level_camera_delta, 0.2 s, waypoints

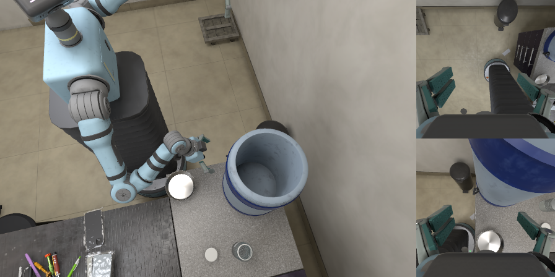R 1 961 317, 50 87 6, 22 -5 -97, 120. L 58 718 884, 0 100 0, 22 0 -98, 120. Camera 2002, 0 92 38, 100 0 0

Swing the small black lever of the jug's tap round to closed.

R507489520507505489500 L500500500
